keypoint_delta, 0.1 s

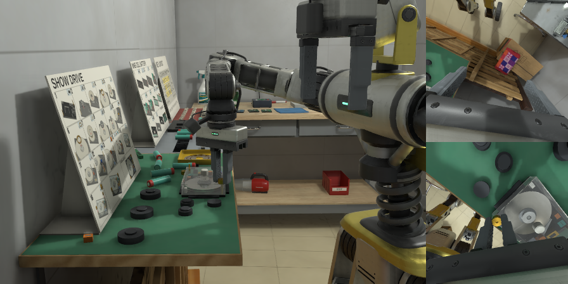R 16 294 936, 0 100 0, -82 0 57, 17. L 153 64 557, 0 100 0, 27 0 -96, 110. Base. Camera 1348, 0 22 98, 100 2 0

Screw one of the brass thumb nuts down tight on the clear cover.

R499500500487500496514500502 L500500500 B500500500
